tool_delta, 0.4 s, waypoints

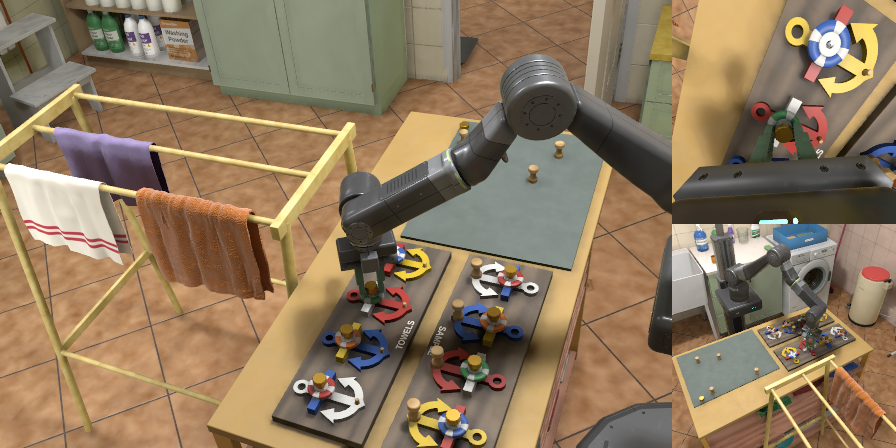R -51 1044 1059, 0 100 0, 99 0 13, 27. Base. Camera 1109, -7 64 77, 99 12 0

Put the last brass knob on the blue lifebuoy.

R500500492500500501512 B500500500
